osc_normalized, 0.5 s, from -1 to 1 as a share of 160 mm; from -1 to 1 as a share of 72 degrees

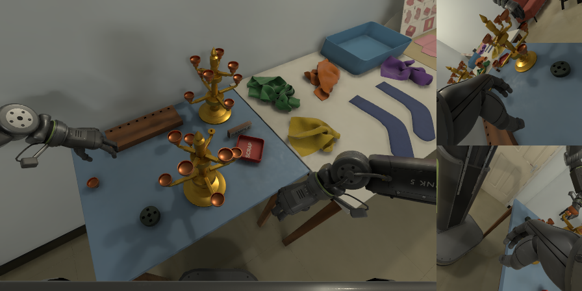R 293 -181 130, 0 0 -100, -26 97 0, 20, tips 13 23 105, 20 56 105, 5 56 106, -8 34 55, -18 33 50. L 445 339 174, 8 2 -100, -28 96 0, 54, tips 13 -6 105, 20 -72 105, 5 -72 105, -8 -34 56, -18 -33 50. Base. Head 0 54. Camera 125 1 675, 58 0 -81, 0 -100 0

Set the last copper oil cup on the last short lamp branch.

[0.001, 0.002, 0.000, 0.000, 0.000, 0.000, 0.49, 0.000, 0.000, 0.000, 0.000, 0.000, 0.000, 0.000, 0.000, 0.000, 0.000, 0.000, 0.000, 0.000, 0.000, 0.000, -0.066, 0.446, -0.498, -0.020, 0.047, 0.156, -0.34, 0.000, 0.000, 0.000, 0.000, 0.000, 0.000, 0.000, 0.000, 0.000, 0.000, 0.000, 0.000, 0.000, 0.000, 0.000, 0.000, 0.000, 0.000, 0.000, 0.000]
